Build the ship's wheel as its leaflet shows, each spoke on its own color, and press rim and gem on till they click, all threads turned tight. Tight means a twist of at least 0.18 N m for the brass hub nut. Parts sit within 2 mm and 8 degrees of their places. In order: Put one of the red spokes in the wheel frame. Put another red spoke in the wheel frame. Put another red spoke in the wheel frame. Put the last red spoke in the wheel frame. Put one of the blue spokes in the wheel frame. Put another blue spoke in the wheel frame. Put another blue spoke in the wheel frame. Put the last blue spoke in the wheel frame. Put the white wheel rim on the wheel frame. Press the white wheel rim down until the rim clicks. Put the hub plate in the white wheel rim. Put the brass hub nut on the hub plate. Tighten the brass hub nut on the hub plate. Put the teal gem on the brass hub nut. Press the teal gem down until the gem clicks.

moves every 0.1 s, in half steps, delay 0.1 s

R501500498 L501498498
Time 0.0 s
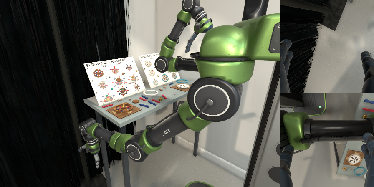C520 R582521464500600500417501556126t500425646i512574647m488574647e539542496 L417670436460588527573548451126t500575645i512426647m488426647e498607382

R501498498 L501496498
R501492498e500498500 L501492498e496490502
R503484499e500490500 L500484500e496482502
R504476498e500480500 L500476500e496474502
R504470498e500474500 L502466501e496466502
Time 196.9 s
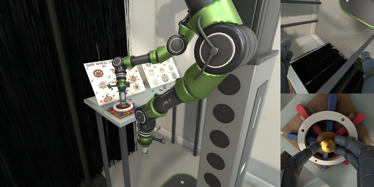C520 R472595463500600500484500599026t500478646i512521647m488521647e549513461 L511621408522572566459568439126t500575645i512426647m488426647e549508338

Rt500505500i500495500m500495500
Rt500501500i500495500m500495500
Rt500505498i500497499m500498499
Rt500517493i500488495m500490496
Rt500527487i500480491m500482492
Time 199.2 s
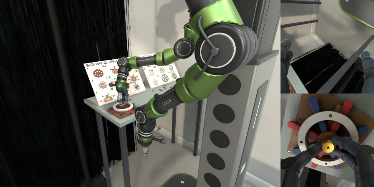C520 R472595463500600500530500595014t500484644i512516645m488514645e557517459 L511621407522572566459568439126t500575645i512426647m488426647e549508338

hold
R503508502500514500500
R503508502500526500500
R503508502500534500500
R503508502500536500500
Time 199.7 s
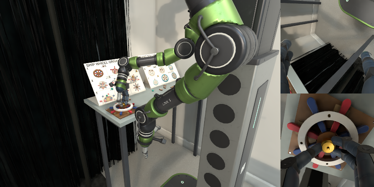C520 R472595463500600500536500593014t500484644i512516645m488514645e559517459 L511621407522572566459568439126t500575645i512426647m488426647e549508338

R503508502498528499500
hold
hold
hold
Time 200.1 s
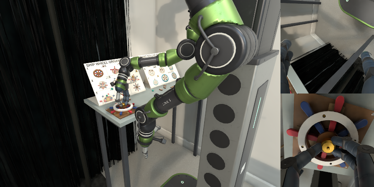C520 R472595463500600500549500587014t500484644i512515645m488514645e561518458 L511621407522572566459568439126t500575645i512426647m488426647e549508338

hold
Rt500515494i500488496m500489496
Rt500499500i500499500m500499500
Rt500498500i500501500m500501500
R504508500t500498500i500503500m500503500
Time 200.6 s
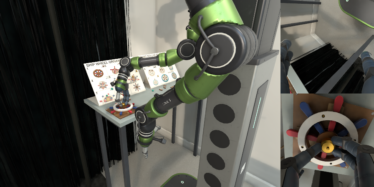C520 R472595463500600500550500587016t500482644i512516645m488515645e561518458 L511621407522572566459568439126t500575645i512426647m488426647e549508338

R504508500500502500500t500497500i500504500m500504500
hold
Ri500504501m500504501
Ri500504501
Rt500497501i500504501m500504501
R503504499i500505501
R503500499m500505501
R503494499
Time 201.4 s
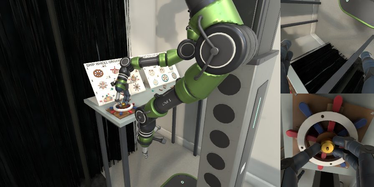C520 R472595463500600500551500586021t500480644i512519645m488517645e562519458 L511621407522572566459568439126t500575645i512426647m488426647e549508338

R504480500i500504502m500503502
R503460499t500501500i500502501m500501501
R503450499t500500501i500500501m500501500
R503454499t500499501i500499500m500501500
